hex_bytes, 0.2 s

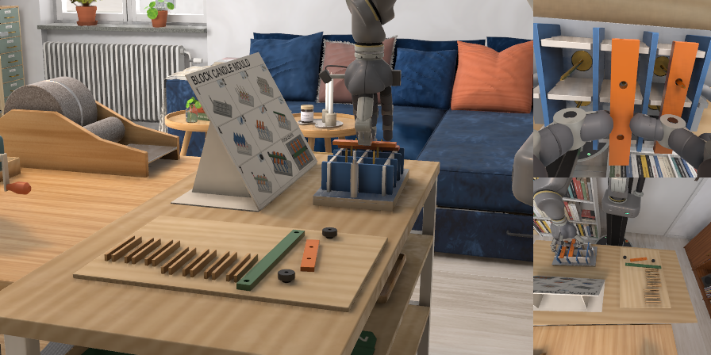R 211 374 1709, 1 100 2, 26 -2 97, 14, tips 0 -20 158, 30 100 175, 0 17 160, -30 95 176. Camera 1264, 0 26 97, 100 1 0

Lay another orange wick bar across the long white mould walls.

8027FE87A800800800FFF800800800800800800800800800800800800
